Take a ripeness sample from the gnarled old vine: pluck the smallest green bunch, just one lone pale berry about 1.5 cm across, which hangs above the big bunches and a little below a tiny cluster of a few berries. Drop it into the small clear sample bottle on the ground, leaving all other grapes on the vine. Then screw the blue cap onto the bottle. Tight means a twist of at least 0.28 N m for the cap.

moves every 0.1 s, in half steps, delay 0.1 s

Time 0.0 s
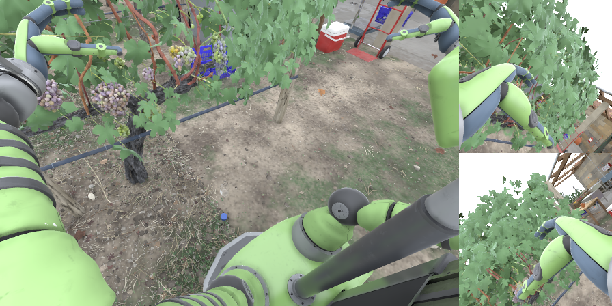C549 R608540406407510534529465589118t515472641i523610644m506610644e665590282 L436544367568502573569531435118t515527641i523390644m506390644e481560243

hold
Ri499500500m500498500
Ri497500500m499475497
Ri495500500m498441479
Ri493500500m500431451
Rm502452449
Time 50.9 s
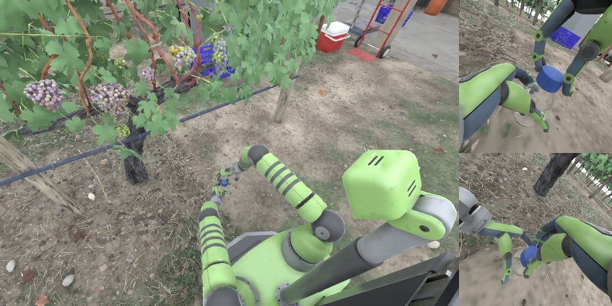C549 R512822461500600500408500539047t516508647i523570644m506570644e545684410 L514843460561557555567500426074t515504646i523416644m506413645e492737354

R500502494500606500500
R498502496501606498500
R498502496501608498500
R497500497501608498500
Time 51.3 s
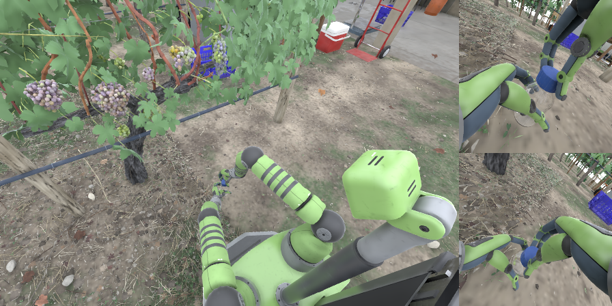C549 R512822461500600499444501583047t515508647i523570644m506570644e534682399 L514843460561557555567500426074t515504646i523416644m506413645e492737354

R497500497503608500500
R496500499503606500500
R494500498503606500500
R493500499503606500500
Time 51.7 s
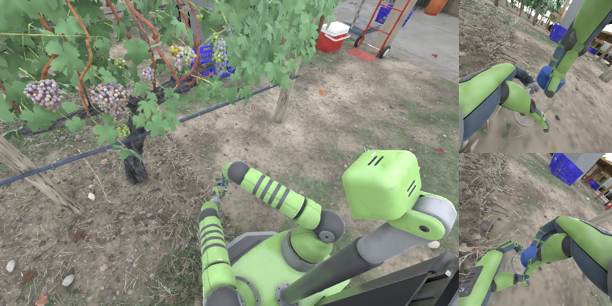C549 R512822461500600499499501600047t515508647i523570644m506570644e519690380 L514843460561557555567500426074t515504646i523416644m506413645e492737354

R493500499503606500500
R492502501503606500500
R500498500500500500500 L500498500
hold
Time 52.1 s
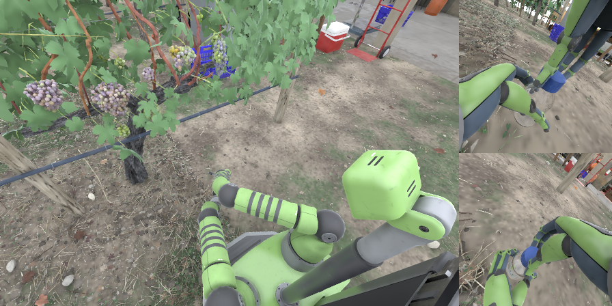C549 R511823461500600499548501588047t514508646i523570644m506570644e513706365 L514843460561557555567500426074t516504646i523416644m506413645e492737354

Lt499483502i499520497m500511498
hold
hold
Rt499513501i499493498m501497499
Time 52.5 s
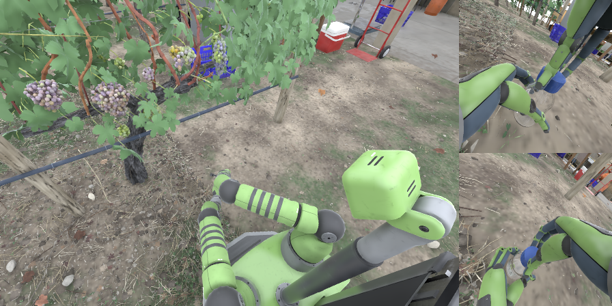C549 R512822460500600498528502596047t516508647i523570644m506570644e514699369 L514843460561557555567500426075t515505645i523416644m506413645e492737354

Rt500506500i500496499m500499499
Rt500499500i501500500m499500500
Ri500501500m500501500
Rt500499500i500502500m500502500
Rt500499500i499503500m500503500
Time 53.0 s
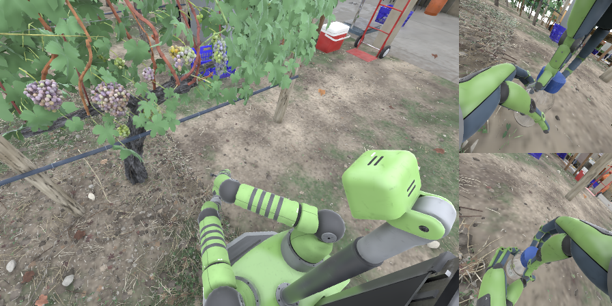C549 R512822461500600498527501596050t515506646i523571644m505571644e514698369 L514843460561557555567500426076t515506645i523416644m506413645e492737354

Rt501497500i500503500m500504500
Rt500493499i500508500m500509500
Rt500492499
Rt499495499
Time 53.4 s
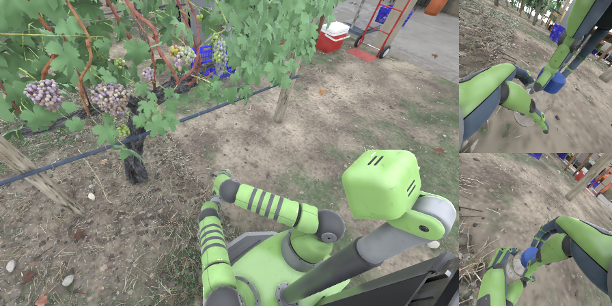C549 R512822461500600499527501596062t516501646i523577644m505578644e514699369 L514843460561557555567500426076t514506645i523417644m506413645e492737354

Rt500500499
R500498497502492501500t500503500
R497498495503478500500m501500500
R500498494503450500500
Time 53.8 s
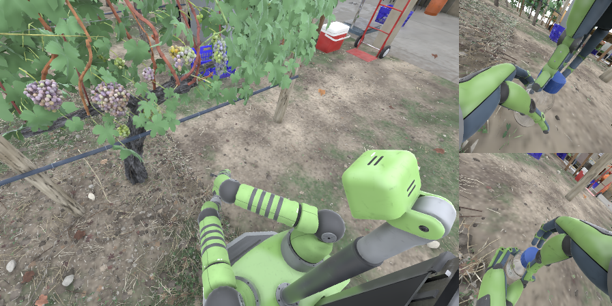C549 R512822461500600499526501596067t515499645i523580644m505581644e514698369 L514843460561557555567500426076t514506645i523417644m506413645e492737354

R501500496503418500500e549426599
R503498497502394501500
R500498497499380502500
R497496497499380502500
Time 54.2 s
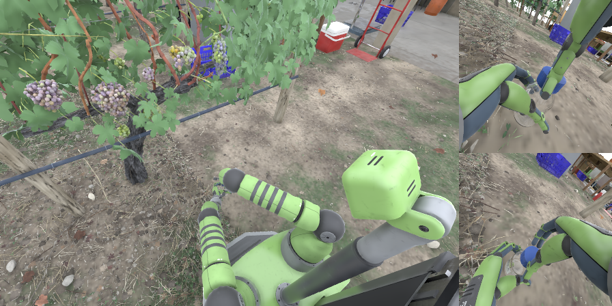C549 R513823460501600501483500599066t515500645i523580644m506581644e524686387 L514843460561557555567500426076t514506645i523417644m506413645e492737354

R500496500499386502500
R502494501500394503500
R503494503499404504500
R502496504497410503500
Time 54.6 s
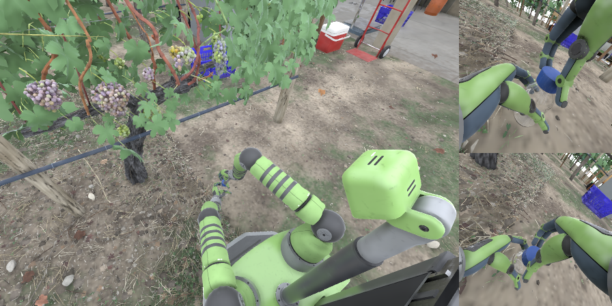C549 R512823460501600501429500571066t515500645i523580644m506581644e542680407 L514843460561557555567500426076t514506645i523417644m506413645e492737354

R503496505499416502500e590512568 Lt502481503i498518497m500510498
R503496508500410500500e536534532
R503498505500400500500e499548504
R504500501498390499500
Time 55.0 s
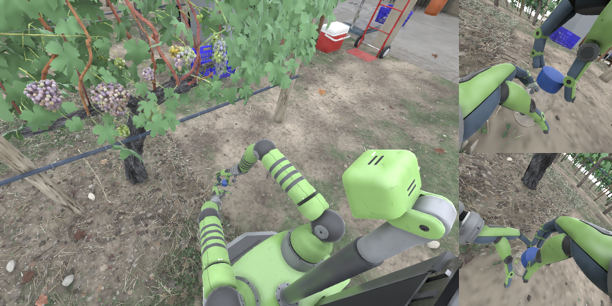C549 R512822461499600502405499530066t515500645i523580644m506581644e552684415 L514843460561557555567500426076t515506644i523416644m506413645e492737354

R506500500497380497500
R506500500498376496500
R504500501500372497500
R503500500500380497500
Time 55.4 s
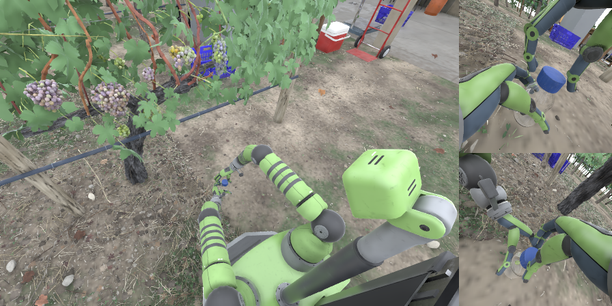C549 R512822462499600501406500467066t515500645i523580644m506581644e551696415 L514843460560557555567500426076t515506644i523416645m506413645e492737354

R502498501498396499500
R503498500498422499500
R501498498498454499500
R501498498
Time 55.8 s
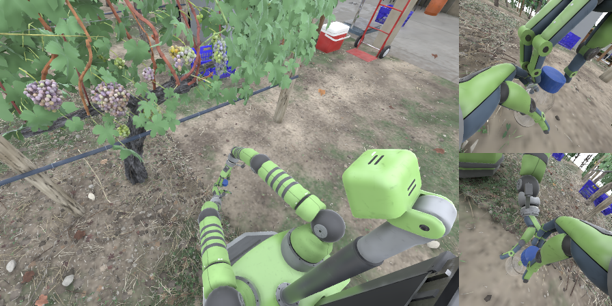C549 R512822462500600500434500425066t515500645i523580644m506581644e552709414 L514843460560557555567500426076t515506644i523416645m506413645e492737354

hold
hold
hold
Rt500503501i500497500m500497500
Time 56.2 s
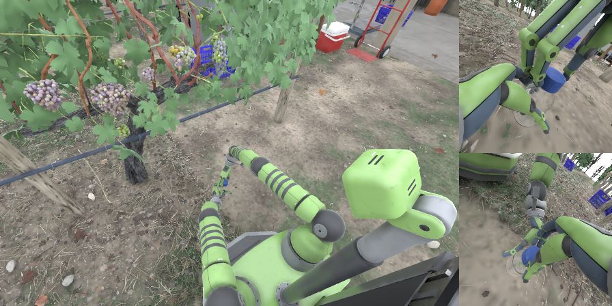C549 R512822462500600500442500419065t515500645i523580644m506581644e553713414 L514843460561557555567500426076t515506644i523416645m506413645e492737354

Rt500505501i500495500m500495500
Ri500495500m500495500
Rt499503500i500495500m500495500
Rt499504500i500495500m500495500
Ri500495500m500495500
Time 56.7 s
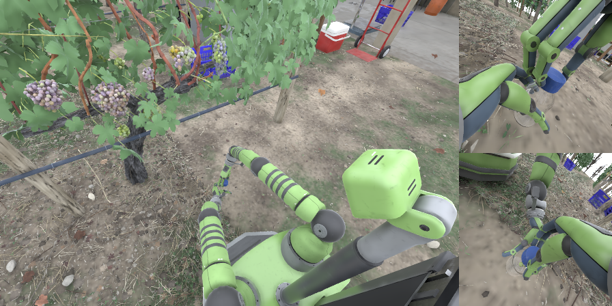C549 R512822462500600500442500419054t515505646i523574644m506575644e553713414 L514843460561557555567500426076t515506644i523416645m506413645e492737354

Rt500504501i500494500m500494500
Rt500504501i500497499m500498499
Rt501514502i499492498m500496498
Rt501523502i498487496m500494497
R500498500500504500500t501525502i498485496m499492498
R501498498500524500500t501525501i498483495m499491497
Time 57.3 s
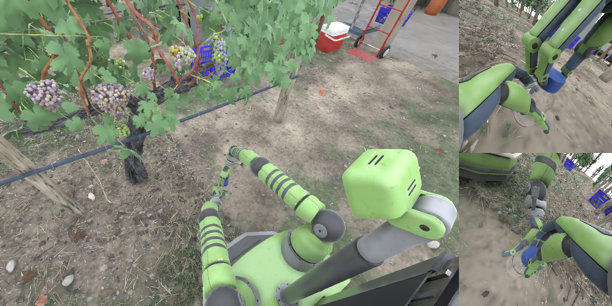C549 R512822462500600500441500419046t514510647i523571644m506572644e553713414 L514843460561557555567500426076t516506644i523416645m506413645e492737354

R501498498502548501500
R500498497502580501500t502523501m500490497
R501498496502604501500
R502500494500622500500 Lt499481503
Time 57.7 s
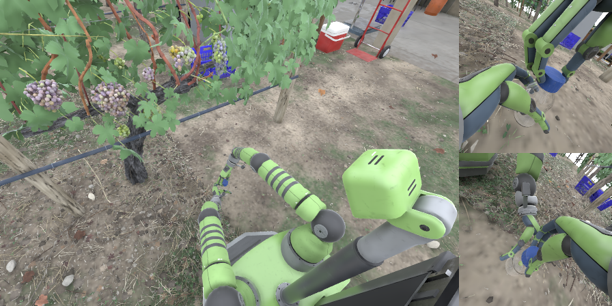C549 R512822462500600501422500438046t513511647i523571644m506571644e552705415 L514843460561557555567500426076t516506644i523416645m506413645e492737354

R501500493500626500500
R501500493500620500500
R500498494500608500500
R500498494500598500500
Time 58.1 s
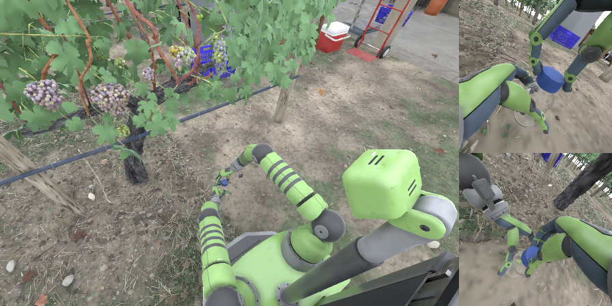C549 R513822461500600501400500507046t513511647i523571644m506571644e552686415 L514843460561557555567500426076t515506644i523416645m506413645e492737354

R500498494499592502500
R500500494499588502500e451480462
R500500494502588501500e400496420
R497500497503598500500t504523501e357516378 L500498500
